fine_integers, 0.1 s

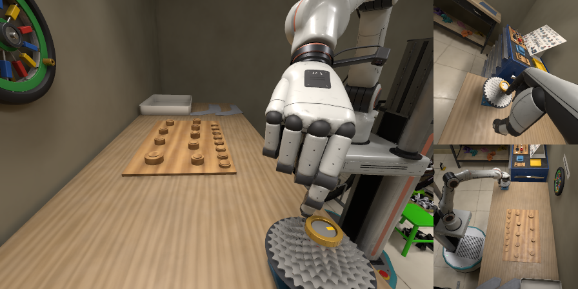R 464 535 136, 1 1 -100, 25 97 2, 53, tips 21 16 176, 18 117 178, 9 62 105, -14 57 94, -30 55 84. Base. Camera 611 808 319, 1 -92 -39, -100 -3 3
46442,53515,13633,3922,31061,242,5256,2135,1578,17647,1813,11703,17807,883,6224,10513,-1411,5712,9382,-2998,5518,8429,0,0,0

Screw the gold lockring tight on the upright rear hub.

43860,54479,13439,3743,31147,36,5066,2147,1592,17650,2213,11304,17807,880,6225,10525,-1415,5717,9365,-2947,5532,8378,-25,13,6
